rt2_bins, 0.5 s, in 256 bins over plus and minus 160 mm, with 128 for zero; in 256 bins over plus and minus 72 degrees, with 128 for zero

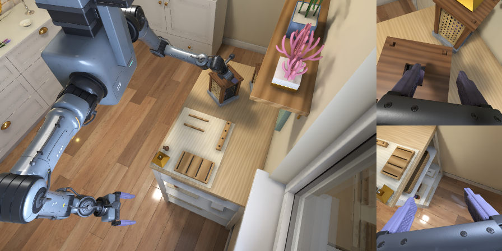R 212 -456 1062, 58 24 -77, 37 -93 -1, 94. L 526 423 1026, 45 42 -79, 68 -73 -1, 72. Base. Camera 507 -608 2045, -13 52 -84, 97 23 -2

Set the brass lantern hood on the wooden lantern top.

0 128 128 128 128 128 128 0 103 79 135 129 127 95 139 128 128 128
